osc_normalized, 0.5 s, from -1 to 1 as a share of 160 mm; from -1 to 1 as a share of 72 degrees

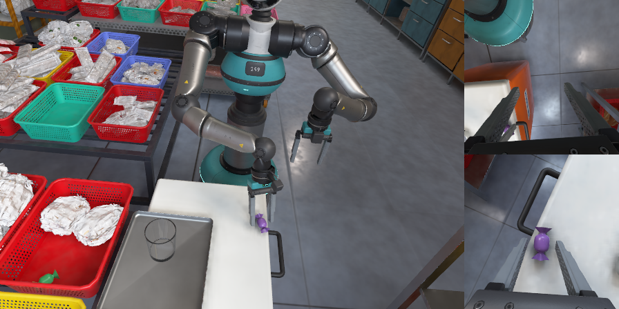R 467 56 97, 32 11 -94, 33 -94 0, 50. L 278 197 196, 0 0 -100, -1 100 0, 80. Camera 1062 -79 831, -77 3 -63, -4 100 9

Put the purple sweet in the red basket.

[0.011, 0.003, -0.033, 0.000, 0.000, 0.000, -0.25, 0.000, 0.000, 0.000, 0.000, 0.000, 0.000, -1.00]
